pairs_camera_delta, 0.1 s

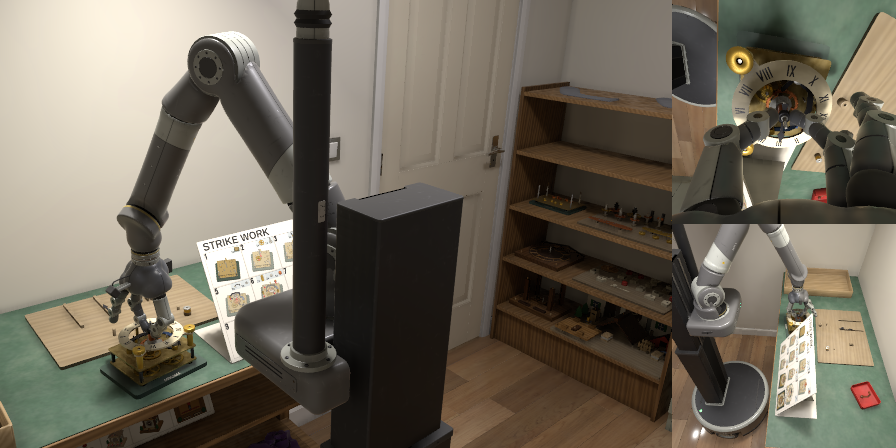R -424 234 1436, -8 90 44, -80 -32 51, 13, tips 0 -19 175, 30 95 176, 0 17 178, -30 95 176. Base. Camera 842, 3 -94 -35

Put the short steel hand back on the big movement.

position x=+0 y=+0 z=+0 grip=-13 thumb thumb_x=+0 thumb_y=+0 thumb_z=+0 index index_x=+0 index_y=+0 index_z=+0 middle middle_x=+0 middle_y=-1 middle_z=+0 ring ring_x=+0 ring_y=-1 ring_z=+0 | base forward=+0 left=+0 turn_left=+0.0
